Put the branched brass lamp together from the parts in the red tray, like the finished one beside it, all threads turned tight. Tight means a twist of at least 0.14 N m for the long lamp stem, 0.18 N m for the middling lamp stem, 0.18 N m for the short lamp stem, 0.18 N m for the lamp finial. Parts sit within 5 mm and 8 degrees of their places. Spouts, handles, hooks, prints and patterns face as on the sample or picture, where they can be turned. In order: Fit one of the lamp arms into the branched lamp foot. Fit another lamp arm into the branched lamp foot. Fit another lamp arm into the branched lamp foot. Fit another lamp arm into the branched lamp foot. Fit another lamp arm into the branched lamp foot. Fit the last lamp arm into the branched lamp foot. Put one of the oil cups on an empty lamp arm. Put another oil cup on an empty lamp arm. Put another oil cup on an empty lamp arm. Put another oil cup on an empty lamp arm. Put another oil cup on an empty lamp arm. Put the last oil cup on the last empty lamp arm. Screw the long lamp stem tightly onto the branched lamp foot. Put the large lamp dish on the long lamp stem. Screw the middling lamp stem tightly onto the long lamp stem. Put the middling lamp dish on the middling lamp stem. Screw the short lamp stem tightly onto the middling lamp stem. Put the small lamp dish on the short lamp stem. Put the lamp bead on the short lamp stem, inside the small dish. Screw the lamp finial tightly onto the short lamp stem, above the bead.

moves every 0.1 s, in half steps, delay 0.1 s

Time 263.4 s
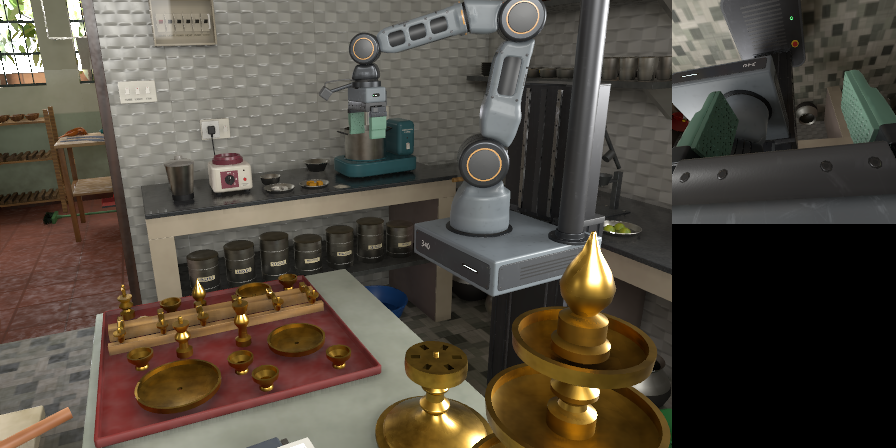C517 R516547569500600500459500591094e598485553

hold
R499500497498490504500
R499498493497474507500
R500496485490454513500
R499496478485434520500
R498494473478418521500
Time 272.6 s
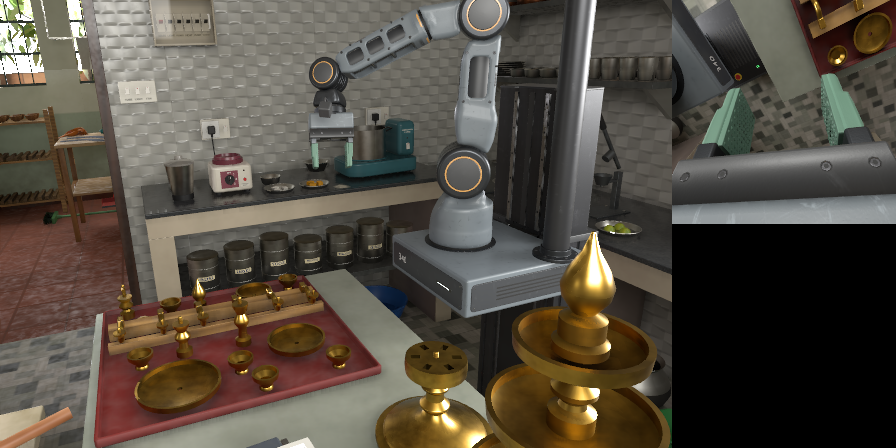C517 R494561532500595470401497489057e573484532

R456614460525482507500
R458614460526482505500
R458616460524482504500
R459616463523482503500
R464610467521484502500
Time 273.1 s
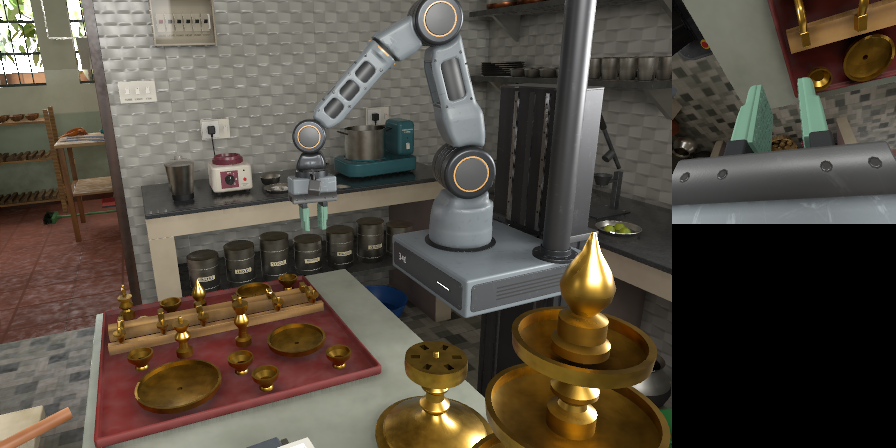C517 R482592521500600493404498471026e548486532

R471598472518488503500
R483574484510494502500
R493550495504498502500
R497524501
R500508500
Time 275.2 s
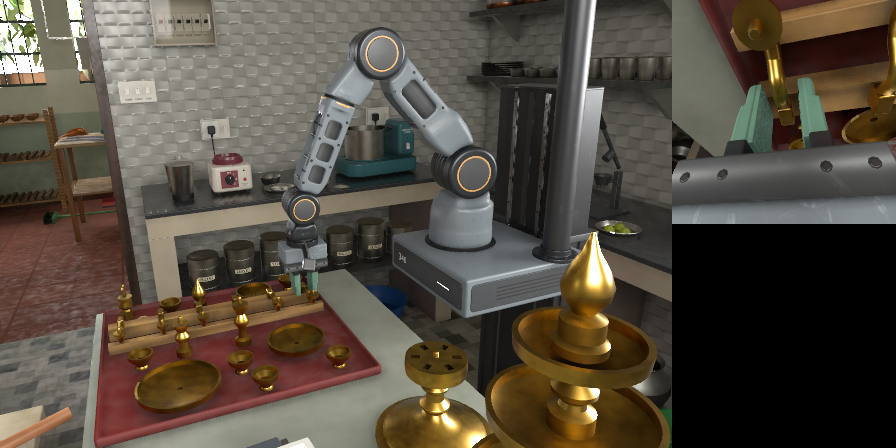C517 R476624517498600504406500465026e518501524

hold
hold
hold
hold
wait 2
R500478500
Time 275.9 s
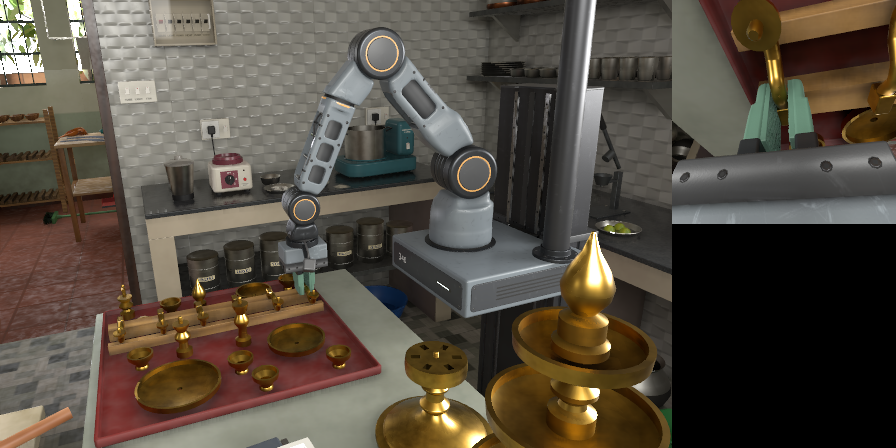C517 R476624517498600504406500465011e518501524

R500454500
R501426498500498500500
R504406491500494500500
R518402464500478500500
R535412434501462498500
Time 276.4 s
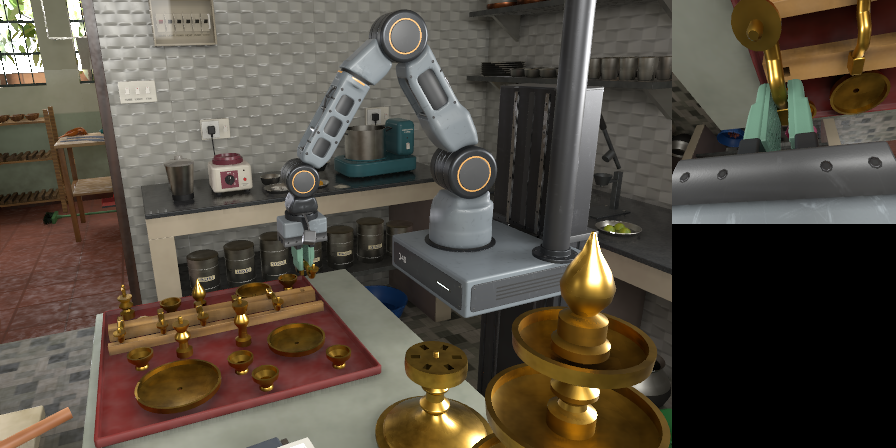C517 R477606515498600503408499461011e529493526

R548432414501448498500
R553450403499440497500
R558462396499436497500
R559470393498434499500
R560478391498432499500
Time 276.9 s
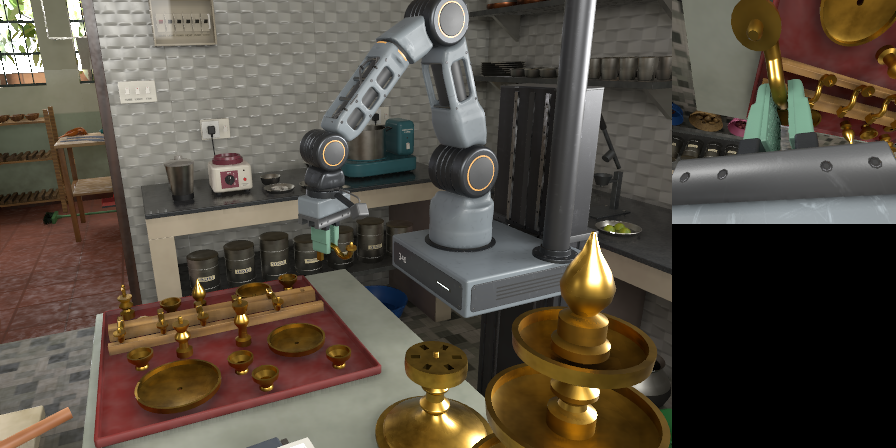C517 R492590491497600503440500420011e548486523

R561482389499432497500
R559484388499432497500
R562486387499432497500
R562490387498432499500
R561492389498432499500
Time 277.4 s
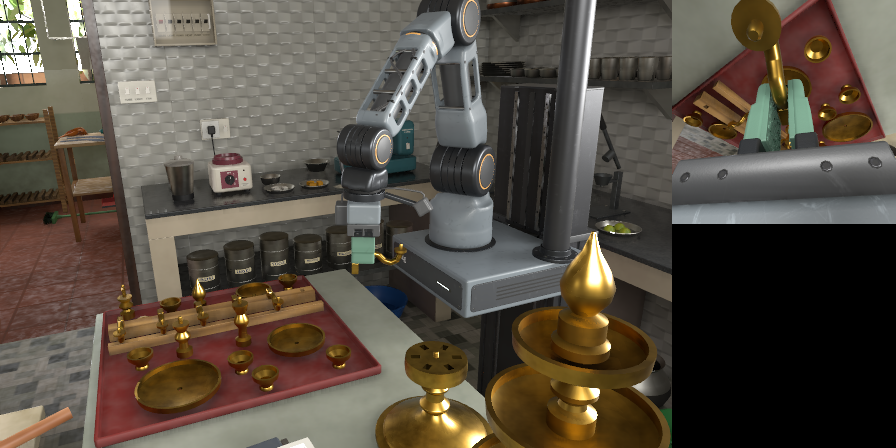C517 R509585461497600501499501400011e552486517

R561492389499432497500
R561494389501432498500
R562498387501430498500
R561504389499432497500
R555512397498438499500
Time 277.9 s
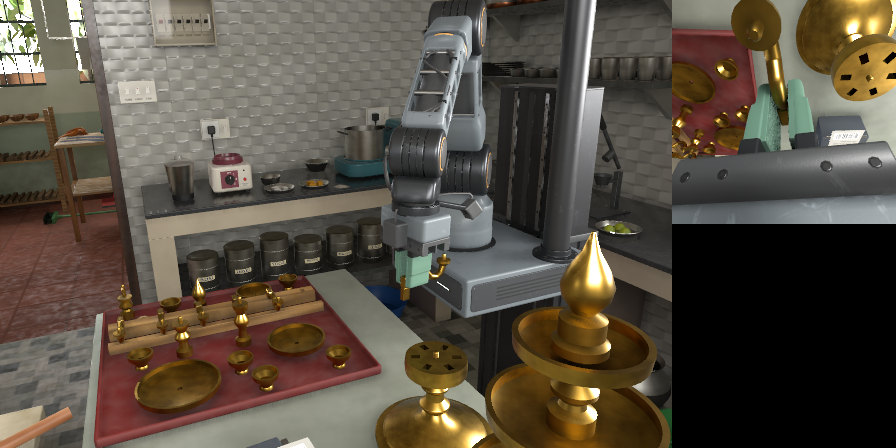C517 R528584429498600499564501423011e554492499

R549522412498448499500
R530530445498466499500
R512534477498486499500
R502524494
R501510498500498500500
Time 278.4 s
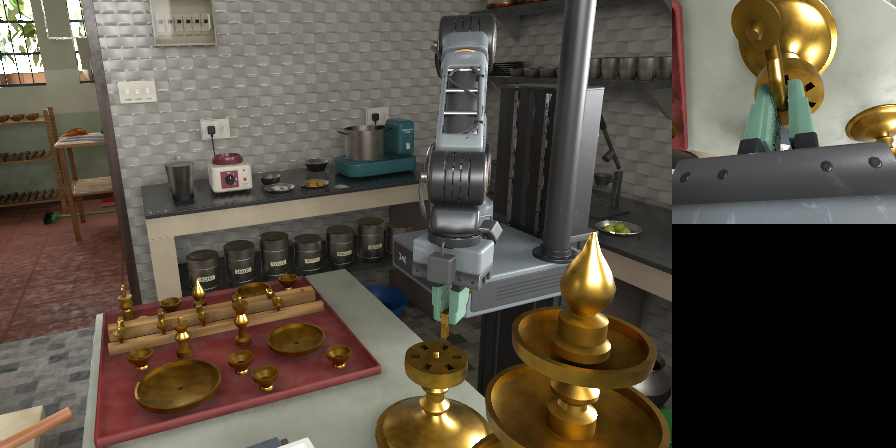C517 R535590417498600498582500443011e554498489

hold
hold
R497500501
R498502504
R499506506501502498500
R500508504
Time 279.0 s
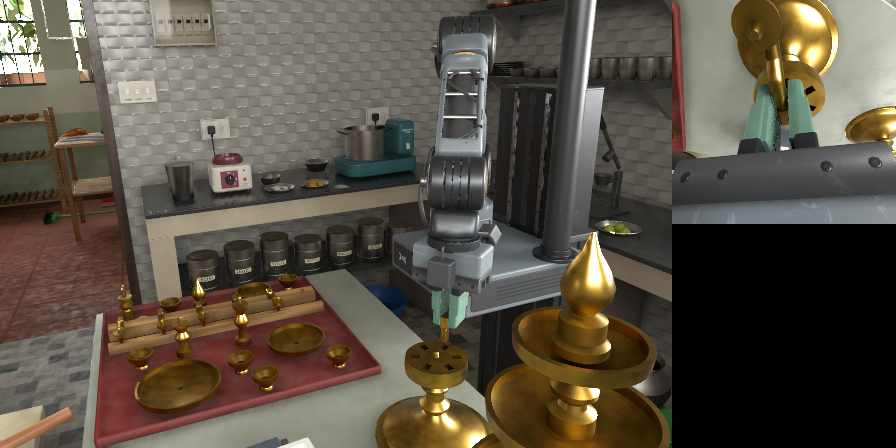C517 R535591417498600498582500443011e554498489

R499510502
R500510500
R500510500
R500508500
R500508500
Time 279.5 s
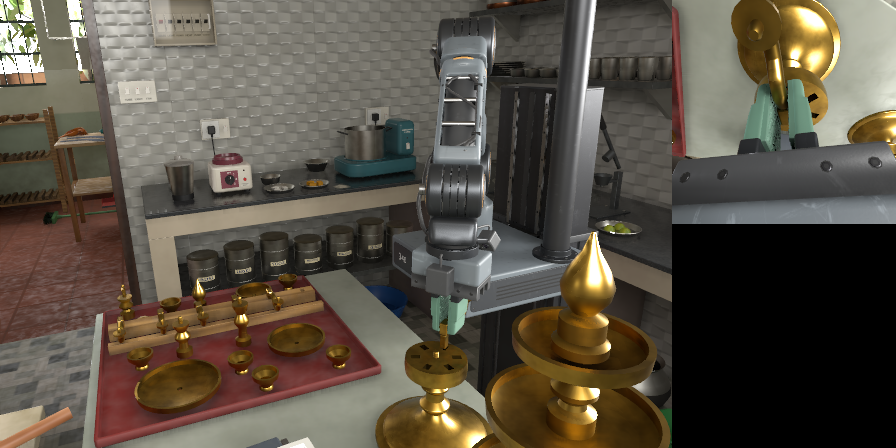C517 R535594417499600498582500443011e554499488

R500510500
R500510500
R500508500
R499508502
R499510502
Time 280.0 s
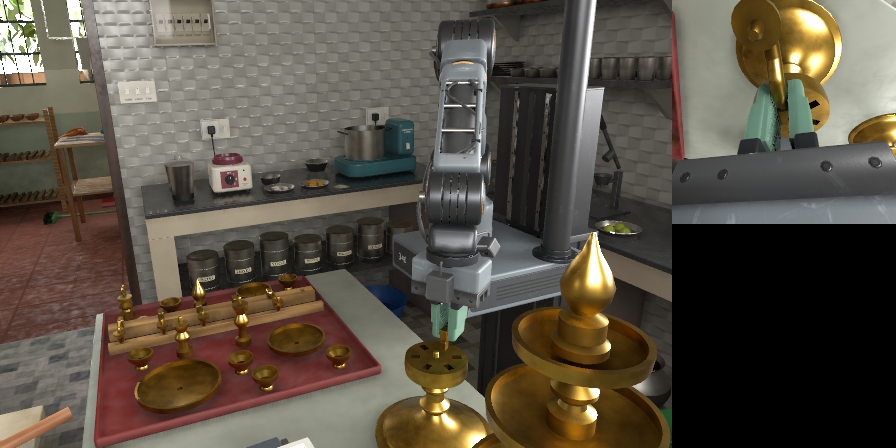C517 R535596417499600498582500443011e554500487

R500510500
R500510500
R500508500
R500504500
hold
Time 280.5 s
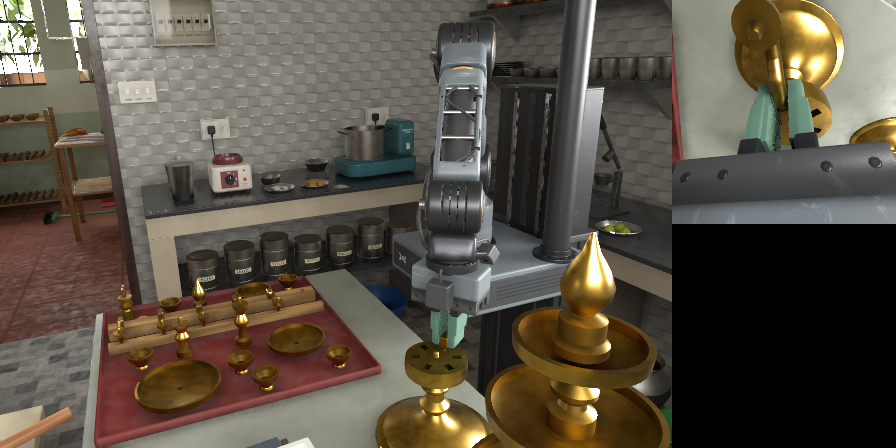C517 R535599417499600498582500443011e553501486

hold
R500502500500500500510
R500502500500500500508
hold
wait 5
R500480500
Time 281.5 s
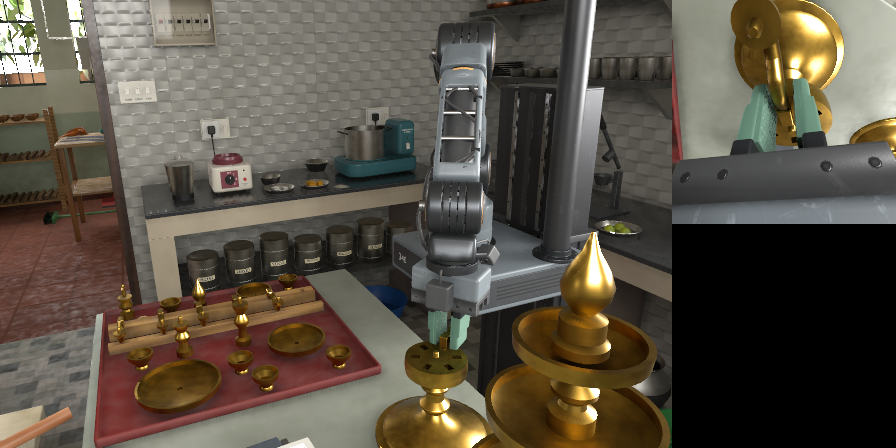C517 R535599417499600498582500443019e553501485

R499456502
R499428506500502500500
R500412515500506500507
R498414545500522500500
R495432576501538498500
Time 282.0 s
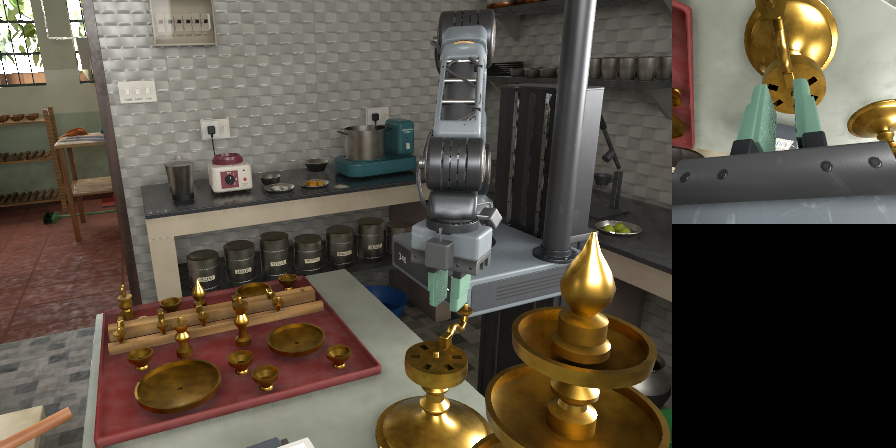C517 R535582420499600498579500439019e555496492

R485466600501550498500
R472500612503556499500
R458516613502560501500
R446518610502562501500
R437518606503562499500
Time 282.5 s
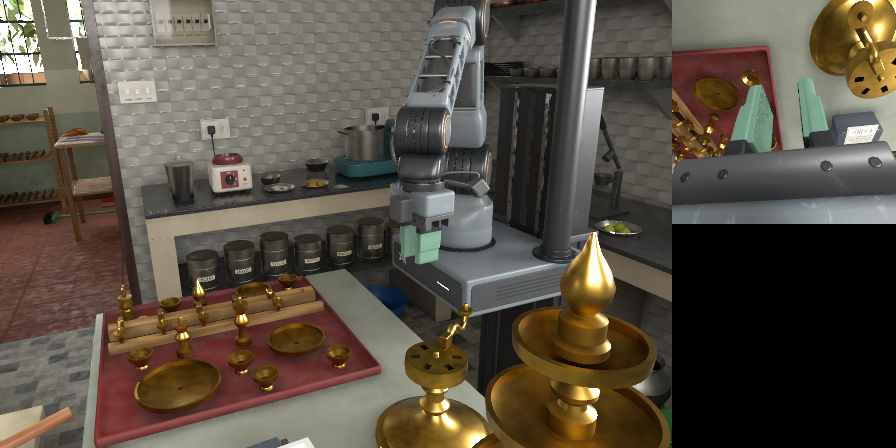C517 R527578447499600499541499409026e558487513

R432518602503560499500
R429520600504560502500
R428518597504560502500
R424518596502558501500
R421520597501558503500
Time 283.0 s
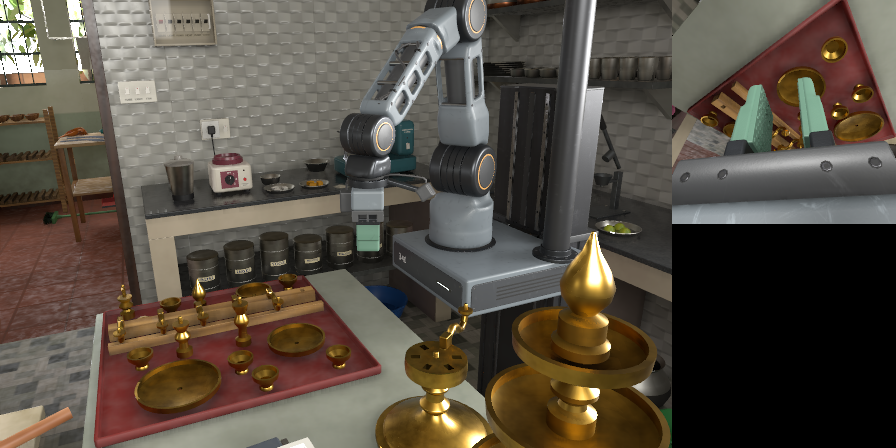C517 R508582474500600501486501401026e557485523

R420520594503560503500
R419518592504560502500
R415518587503560503500
R408520582503560503500
R402520571501562503500
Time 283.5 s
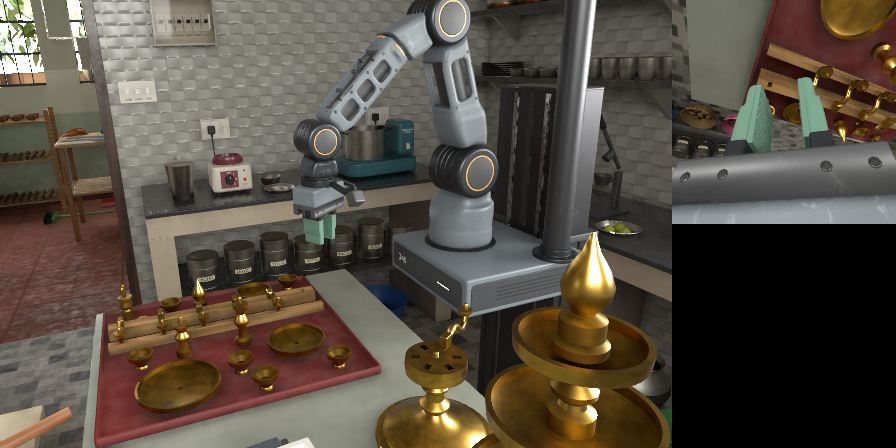C517 R485587498499600503436501424026e549486525

R397524558501560503500
R403548543503552503500
R418574528503542503500
R447590516501526503500
R475592509501512503500
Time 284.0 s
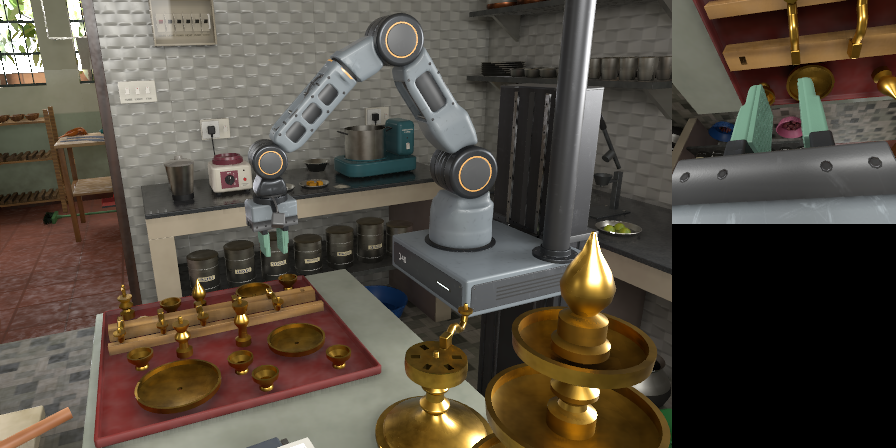C517 R461600509499600504408501461026e527495524

R490574502
R496548500500502500500
R500524500
hold
hold
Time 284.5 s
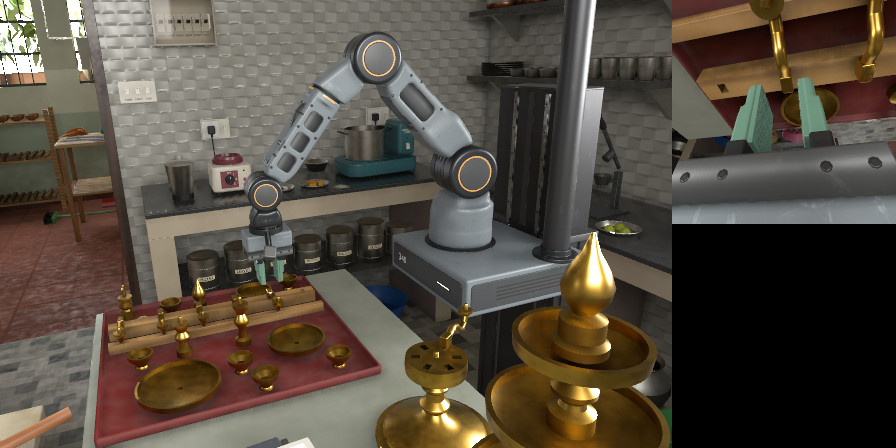C517 R459614510499600504406501465026e516503522

hold
R498524499501500503500
R498546499
R498550499
R497538501
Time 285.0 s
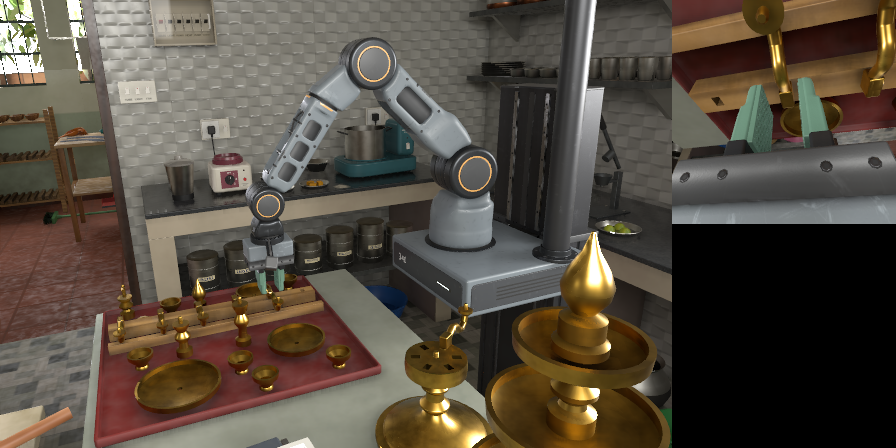C517 R459620510498600505406500465026e514505521

R499520502
R502506501
hold
R500500500500500500474
hold
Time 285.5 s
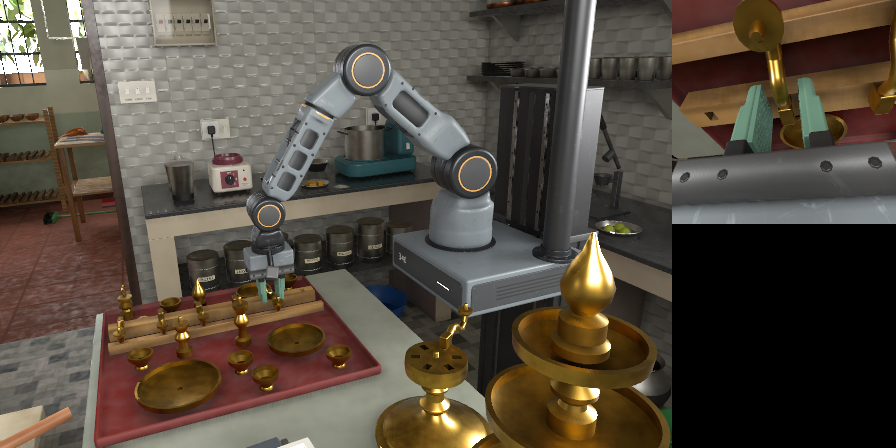C517 R459624510498600505406500465026e511508520

R500500500
hold
hold
hold
hold
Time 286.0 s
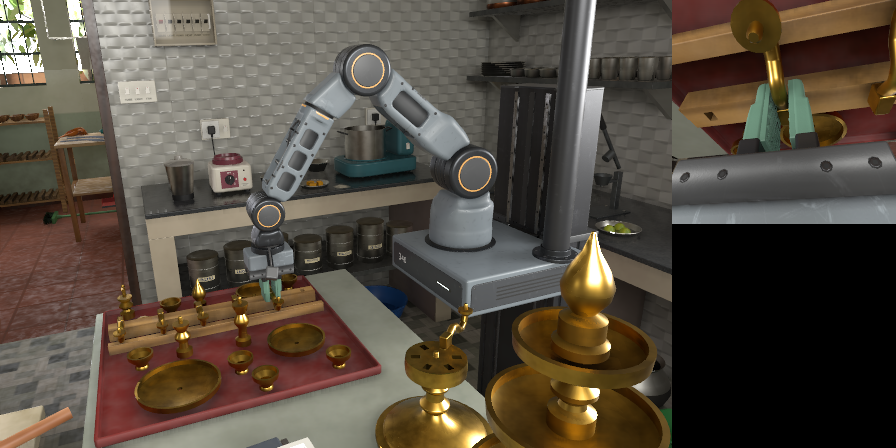C517 R459624510498600505406500465012e511508520

hold
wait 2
R500478500
R500454500
R500424500
R498400495
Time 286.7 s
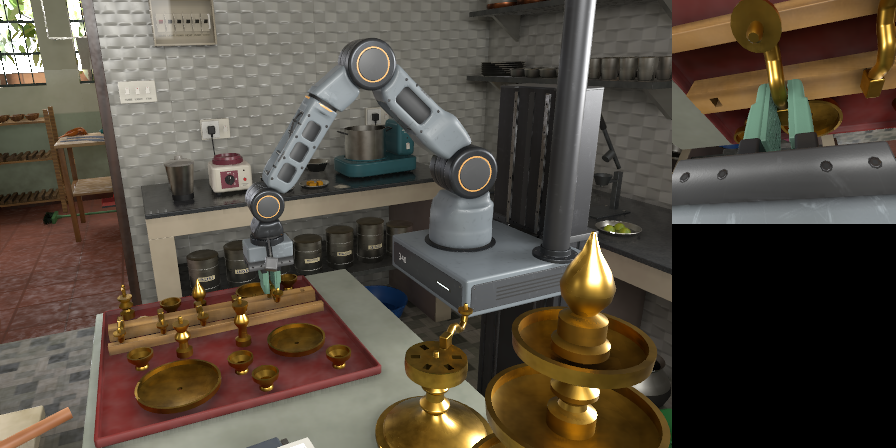C517 R459617510498600505406500465011e513505521

R492388477500496500500
R487394455500490500500
R478420425500484500500
R472450399500478500500
R480474380500474500500
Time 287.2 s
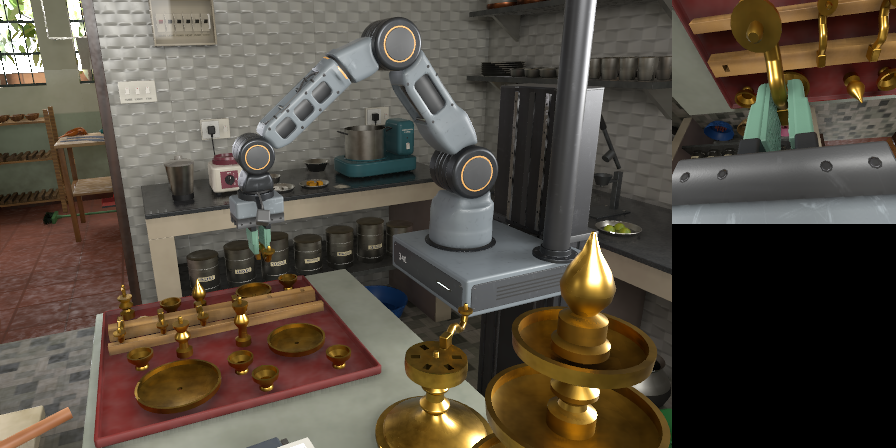C517 R455590494497600505411499454011e524498518

R495488376498472499500
R518492377498472499500
R536494381498472499500
R550492384498472499500
R558492390498474499500
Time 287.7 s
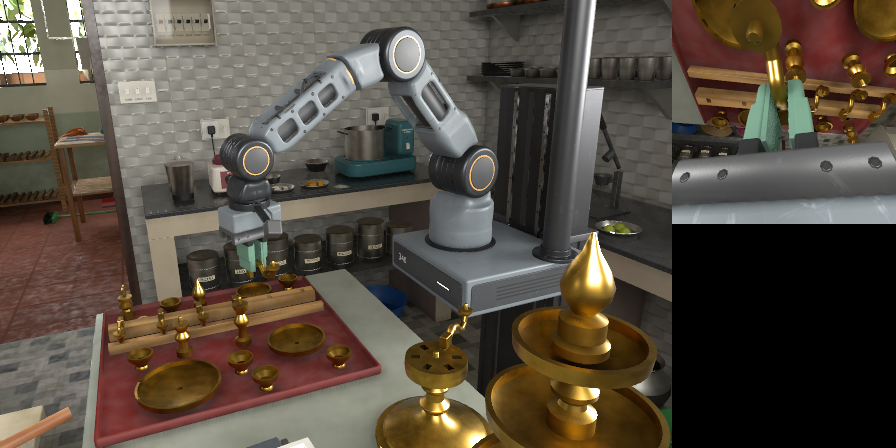C517 R460588464497600504425500434011e524501507

R566492393498474499500
R571492396498474499500
R574492399498474499500
R577492402498474499500
R580490404498474499500
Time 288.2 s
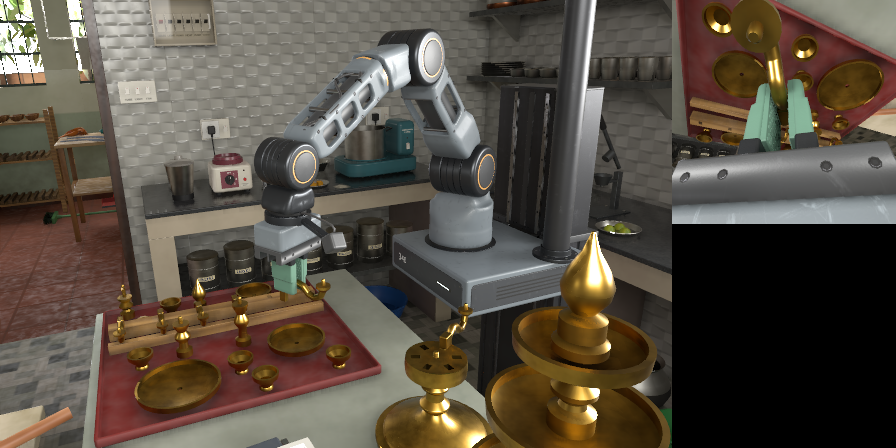C517 R480586436496600502443500418011e531503495

R585492408501474498500
R591492415501474498500
R596492419498472499500
R604492431498472499500
R611492445498472499500
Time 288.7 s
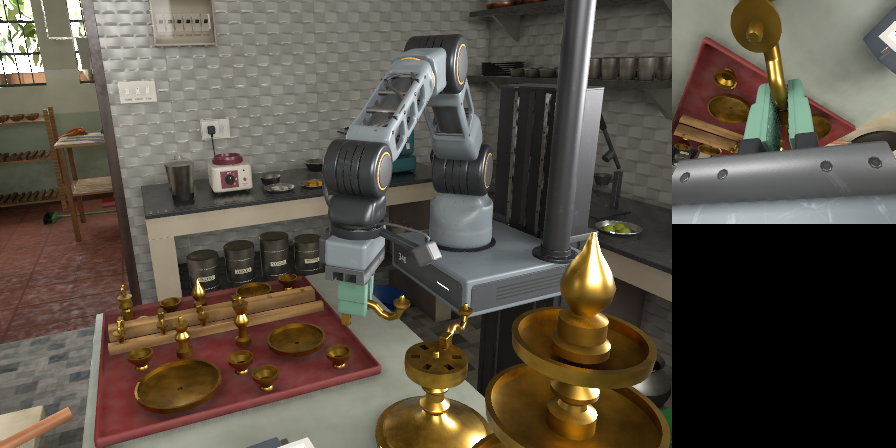C517 R505584413496600501466500406011e541506485

R618494468499472497500
R620500489501474498500
R608516501500478500500
R588534503500482500500
R551542502501490498500
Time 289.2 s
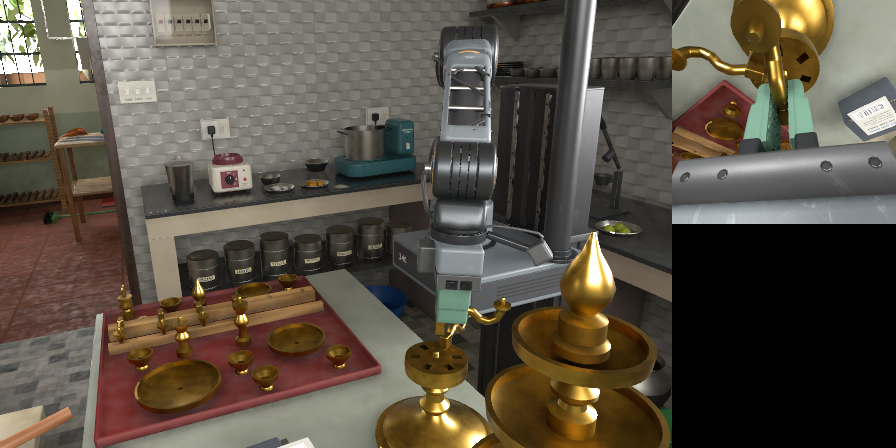C517 R536585408496600500489500401011e554503483

R517538501
R502522501
hold
hold
hold
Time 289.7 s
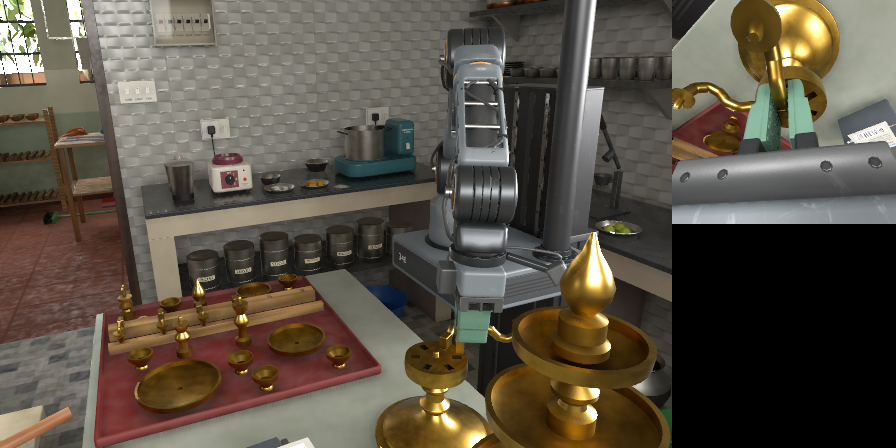C517 R540592408497600501492500400011e556504482

R498500499
R496502500499500497500
R494506499
R496508500499502497500
R500510500
R502510501
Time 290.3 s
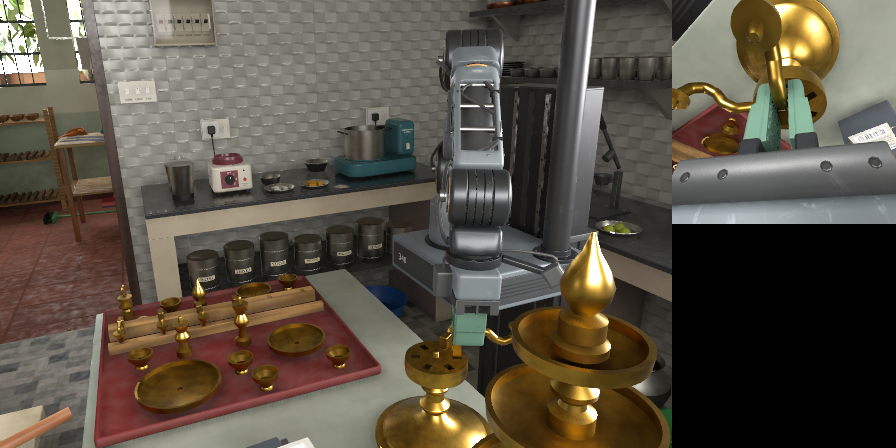C517 R539593408498600500492500400011e555504481

R500510500
R500510500
R500510500
R500512500
R500512500
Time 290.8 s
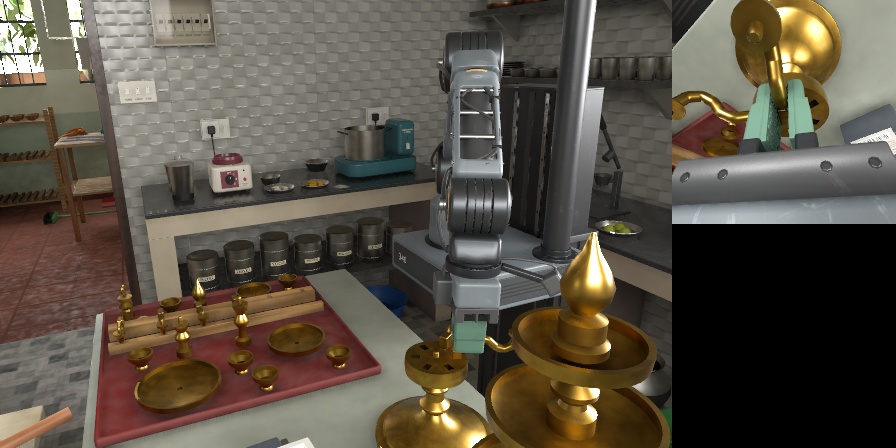C517 R540596408498600500491500400011e555505480

R500510500
R500508500
R500506500
hold
hold
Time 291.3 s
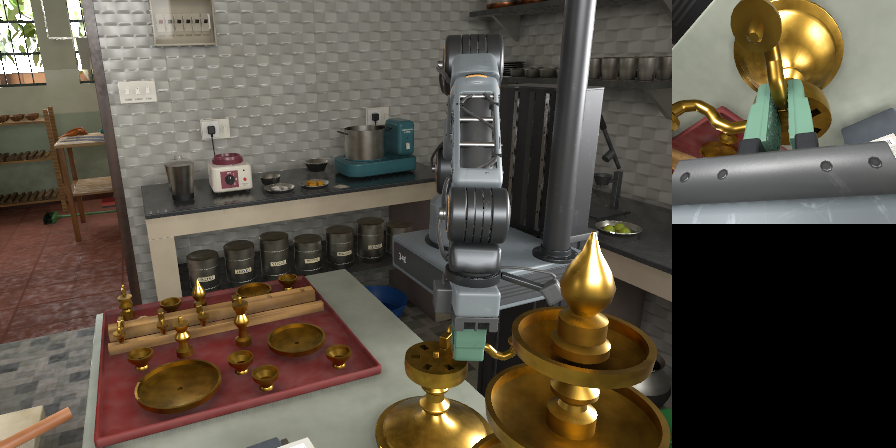C517 R540599408498600500491500400011e555506479

R500500500500500500510
R500500500500500500508
hold
hold
hold
hold
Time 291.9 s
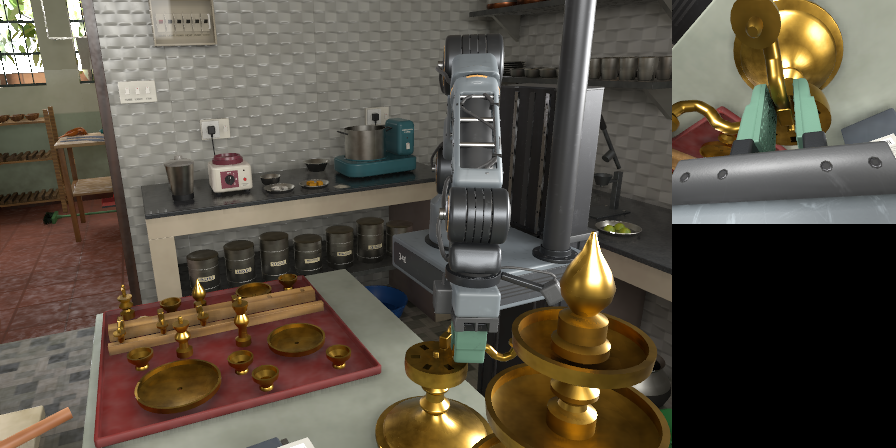C517 R540599408498600500491500400019e555506479

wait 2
R499480502
R499456502
R498426504
R496408514500502500507
R491406542500510500500
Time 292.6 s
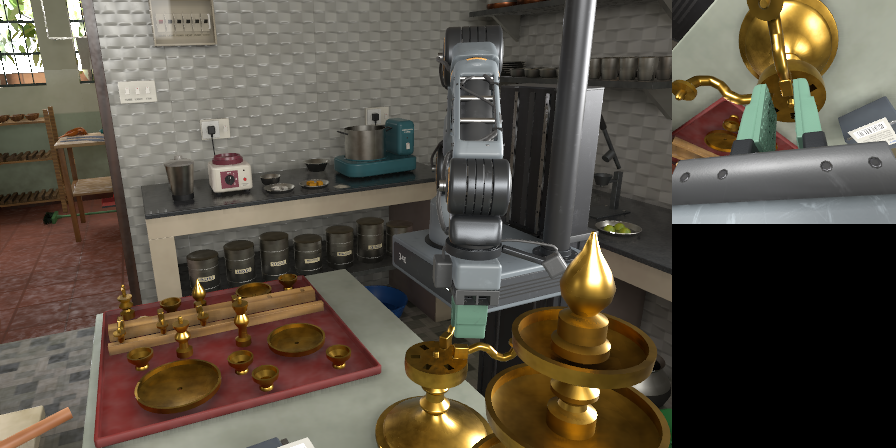C517 R539587408498600500491500400019e555503483

R482422573500516500500
R472460597500522500500
R460496609502526501500
R444514609503528499500
R433518604503528499500
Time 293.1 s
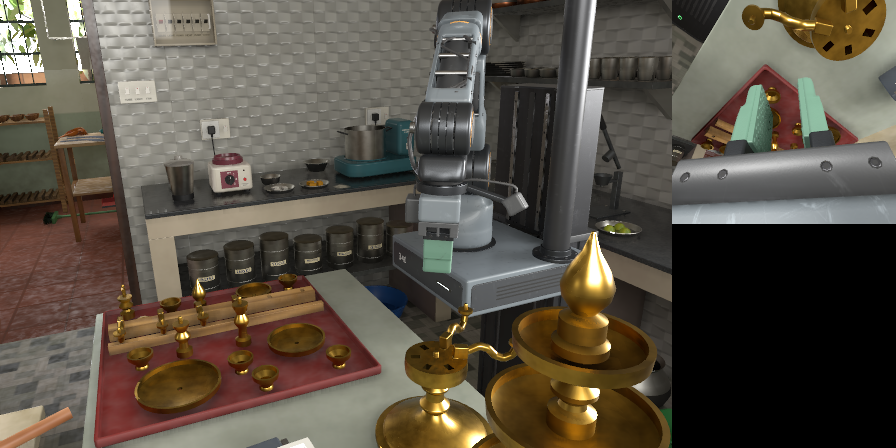C517 R531575431498600500473499404026e556491502

R427518599502528501500
R421518597502528501500
R418518595502528501500
R415520592502528501500
R414520589502528501500
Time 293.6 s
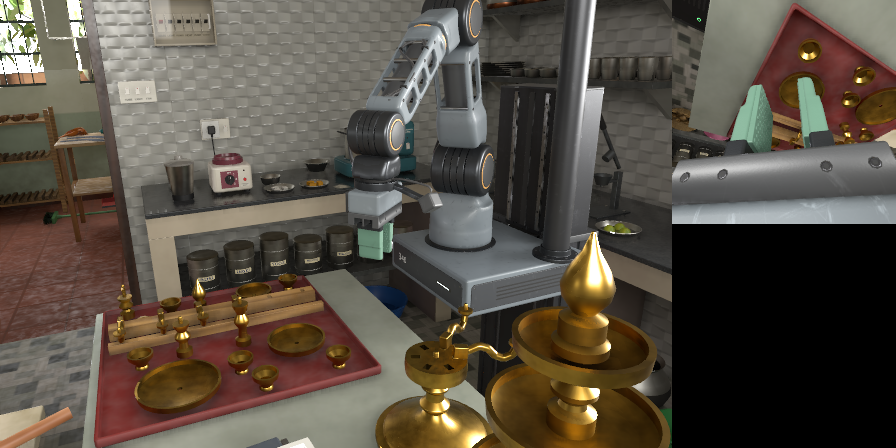C517 R510579457499600501448500414026e554487515

R412520588502528501500
R410520588502528501500
R408520587502528501500
R407518584501528503500
R406520582501528503500
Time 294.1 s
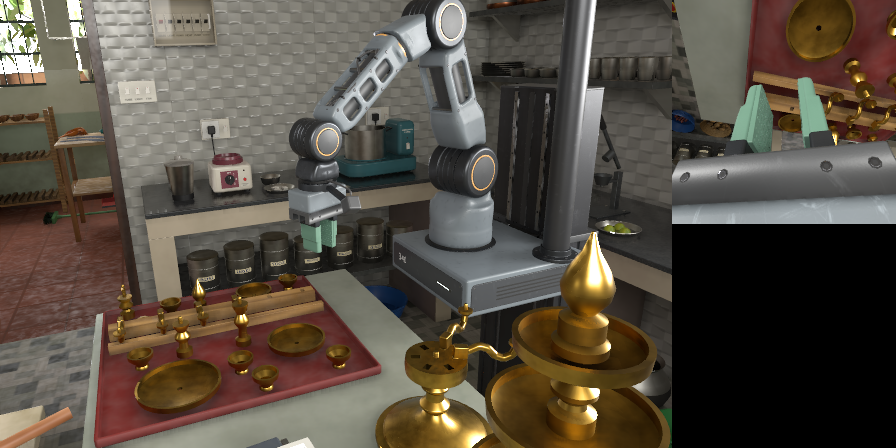C517 R486584480499600502428501431026e545488518

R401520577502528501500
R397520573502528501500
R393520563503528503500
R389524550503528503500
R395548536502524501500
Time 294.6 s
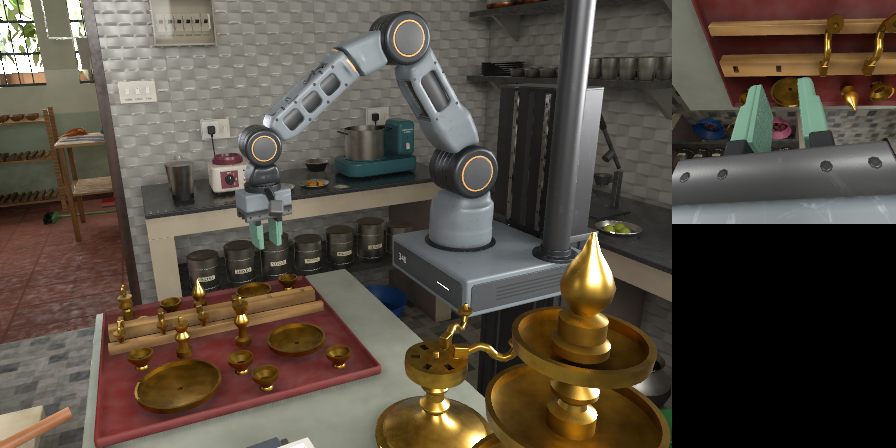C517 R458589498499600503412500452026e529494520

R411574525502520501500
R442592514501512503500
R470594504499506502500
R488576502
R496550500
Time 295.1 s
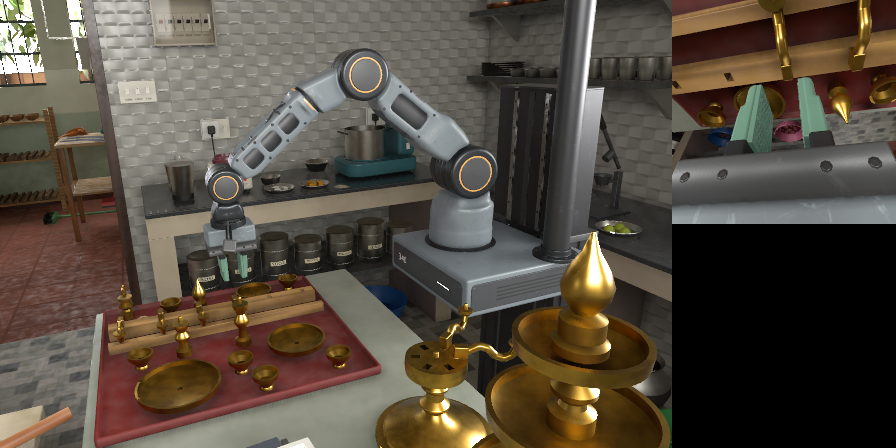C517 R441609502500600504407501464026e509510519

R500524500501500503500
hold
hold
R500500500
R500504500
R499522502
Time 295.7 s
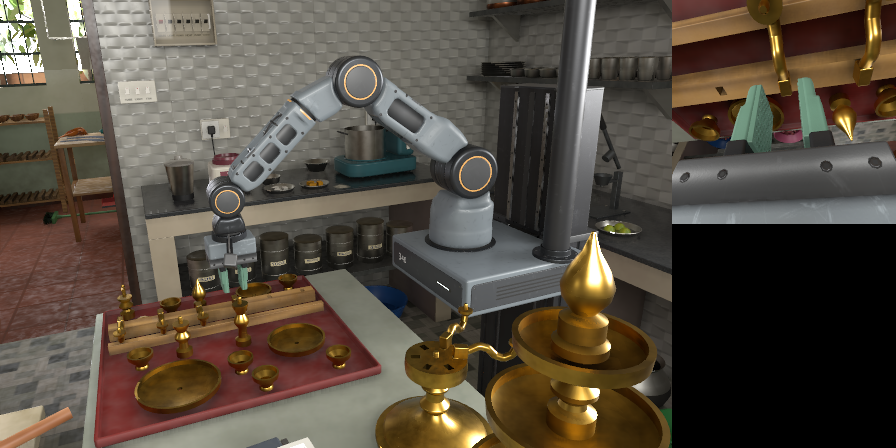C517 R441614503498600504407500464026e507513518

R498542504502502501500
R498546504
R502536501
R502518501
hold
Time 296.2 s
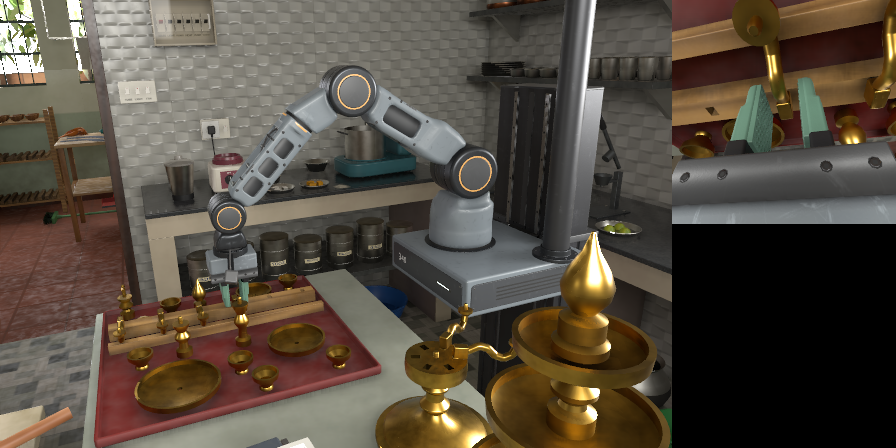C517 R441623503498600505406500465026e503518517

hold
R500500500500500500474
hold
hold
hold
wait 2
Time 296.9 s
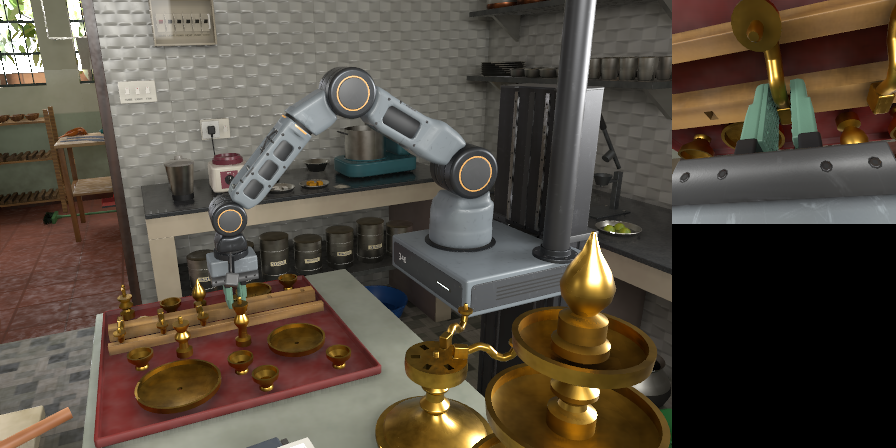C517 R441623503498600505406500465012e503518517

hold
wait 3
R500480500
R500454500
R500422500
R503400499
